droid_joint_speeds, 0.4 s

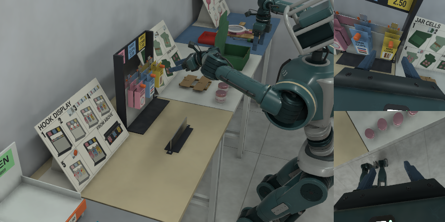R joints 140 68 -111 114 -65 104 -134, 364 -314 305, 6 0 -100, 0 -100 0, 79. L joints 104 -1 -111 74 -137 73 -80, 659 -24 231, 89 16 -44, 18 -98 0, 72. Torso joints 370. Base. Camera -234 1511 1056, 44 -73 -52, -85 -52 1

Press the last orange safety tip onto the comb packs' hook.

[0.00, 0.00, 0.00, 0.00, 0.00, 0.00, 0.00, 0.28, 0.13, 0.07, 0.27, 0.15, 0.55, 0.22, -0.25, 0.28, 0.000, 0.000, 0.000, 0.000]
